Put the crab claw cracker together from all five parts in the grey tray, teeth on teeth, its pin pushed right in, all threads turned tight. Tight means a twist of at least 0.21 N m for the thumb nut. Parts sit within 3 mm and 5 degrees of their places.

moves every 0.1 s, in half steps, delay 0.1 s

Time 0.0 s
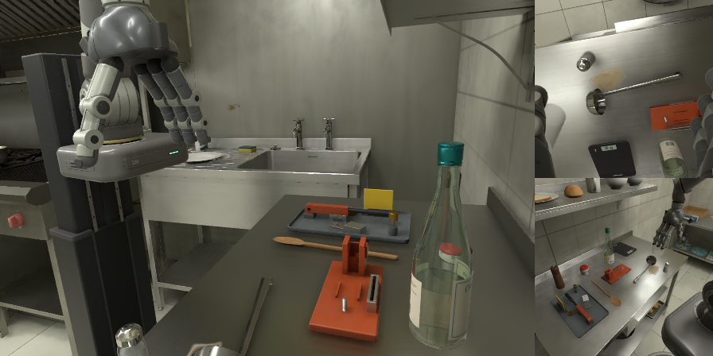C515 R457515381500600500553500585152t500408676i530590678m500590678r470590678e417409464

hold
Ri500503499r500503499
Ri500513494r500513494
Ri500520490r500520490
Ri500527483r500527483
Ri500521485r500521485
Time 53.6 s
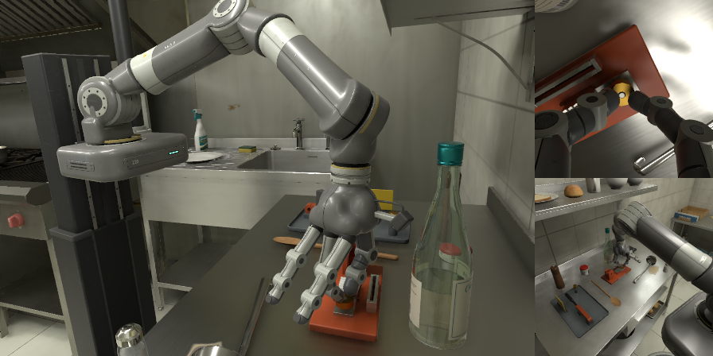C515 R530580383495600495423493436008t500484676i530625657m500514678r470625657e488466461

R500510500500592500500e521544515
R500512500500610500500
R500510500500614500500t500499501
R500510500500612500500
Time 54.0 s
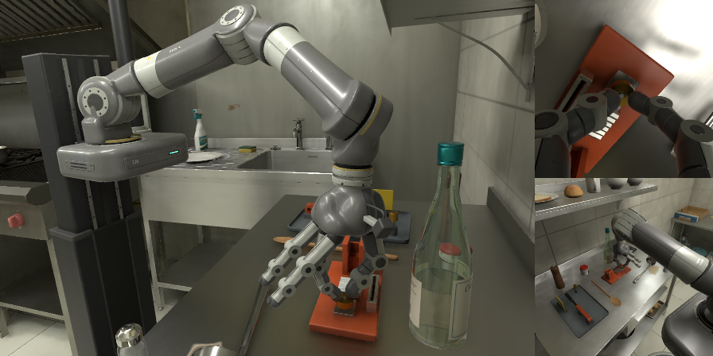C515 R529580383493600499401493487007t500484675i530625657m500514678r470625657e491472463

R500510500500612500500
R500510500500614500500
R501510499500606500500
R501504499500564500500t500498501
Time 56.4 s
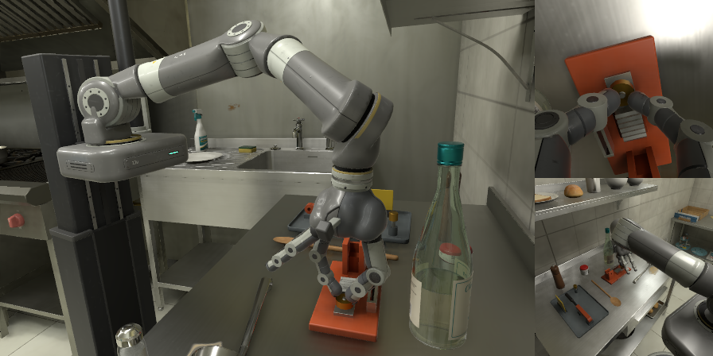C515 R529580383495600504426494567007t500484676i530625657m500514678r470625657e493479465

R500496500500514500500t500498501
R500496500500456500500
R501496501500410500500t500499500e494480497
R501496499500394500500t500501500
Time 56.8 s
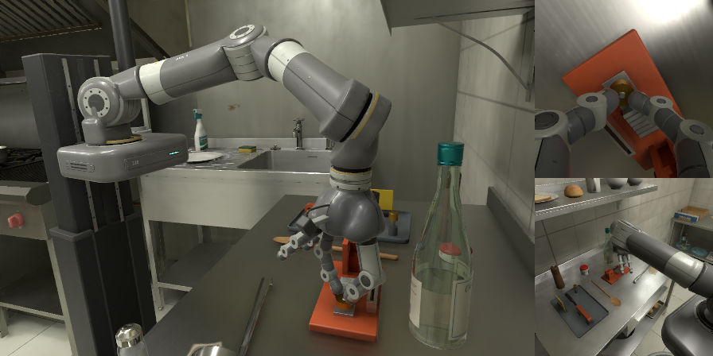C515 R529580383495600505428493569009t500483676i530625657m500515678r470625657e493479464

R500500500500392500500
R500500500500390500500
R499500501500390500500
R500500503500390500500
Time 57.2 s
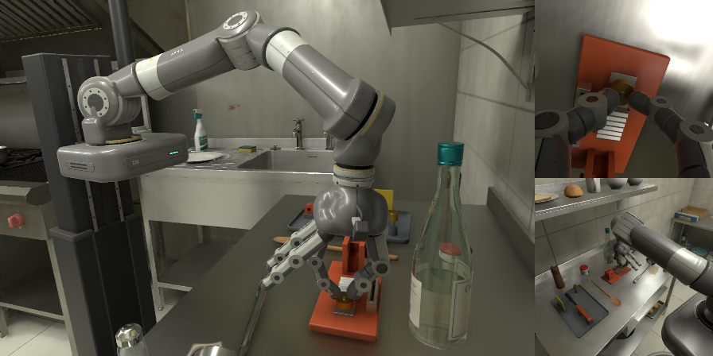C515 R529580383493600500400493501008t500483676i530625657m500515678r470625657e491473463

R499502501500398500500
R500506500500440500500
R500510500500490500500
R500510500500546500500
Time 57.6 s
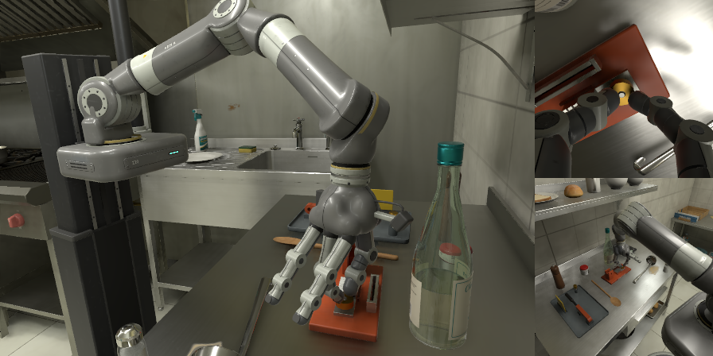C515 R530580383495600496423493436008t500484676i530625657m500515678r470625657e488466461

R499512499500592500500t500499500m500499499
R499510499499610501500
R499510499500614503500t500498501m500498499
R499510499501614501500t500498501e519552510
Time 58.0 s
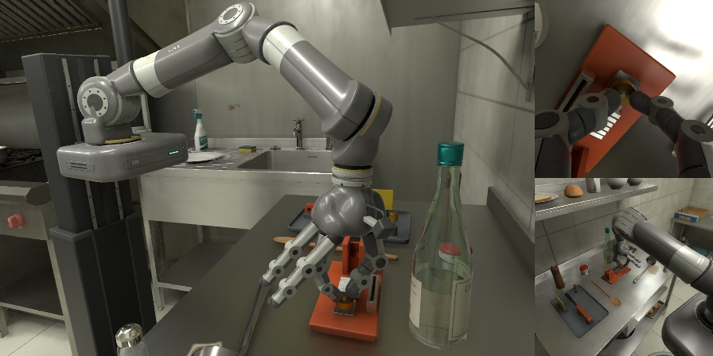C515 R530580383494600499401494487008t500485675i530625657m500516678r470625657e490471463

R499510499500614500500e517548511
R499510499500612503500t500497501m500497499
R499508499500604503500
R499502499501566501500
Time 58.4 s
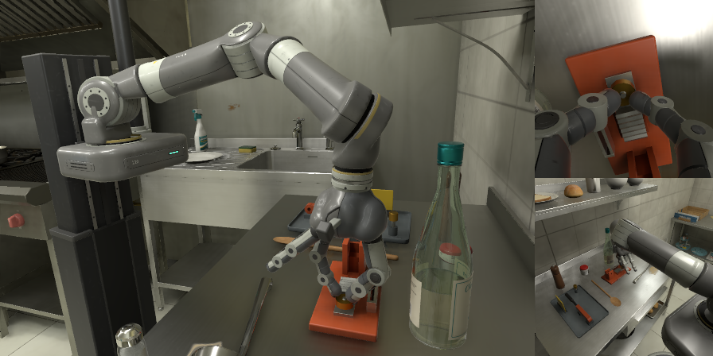C515 R530581383495600504426494567008t500484675i530625657m500516678r470625657e493480465

R497496500501516501500
R499494499500458500500t500497502m500497499
R500496500500410500500t500499501
R501498501500392500500t500501500m500501500
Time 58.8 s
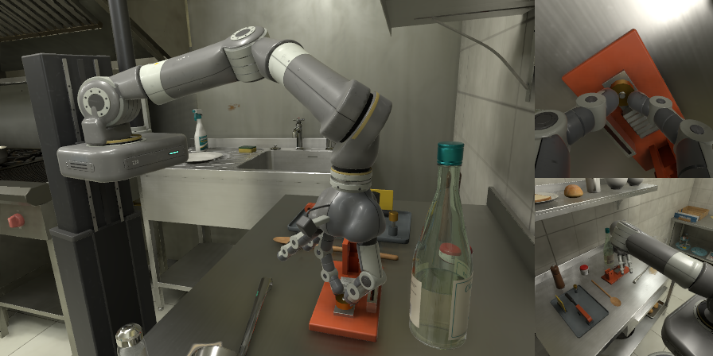C515 R529580383496600505435493576008t500482676i530625657m500514678r470625657e494481465

R501498501500390500500
R500498500500390500500
R500498500500390500500
R499502501500390500500
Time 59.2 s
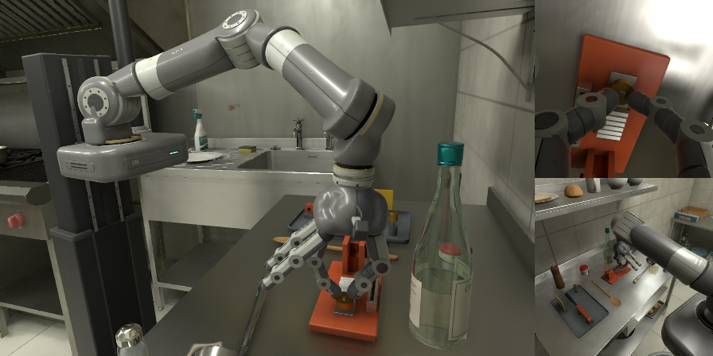C515 R529580383493600500400493501008t500482676i530625657m500514678r470625657e491473463

R499504501500400500500e487470493
R501502501500440500500
R501500501500480500500
R500500500
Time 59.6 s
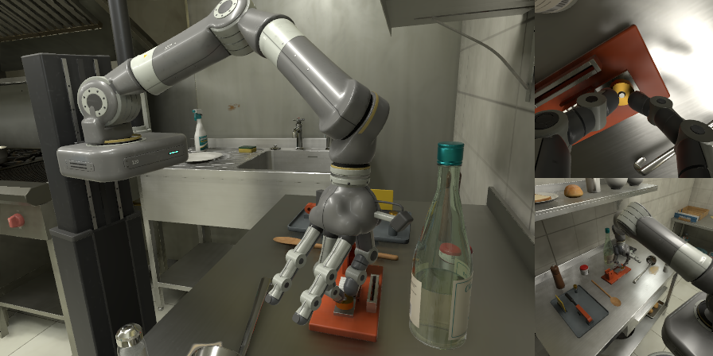C515 R530580383495600496423493437008t500483676i530625657m500514678r470625657e488466461

hold
hold
R501506501
R501510501500508500500
R500510500500548500500
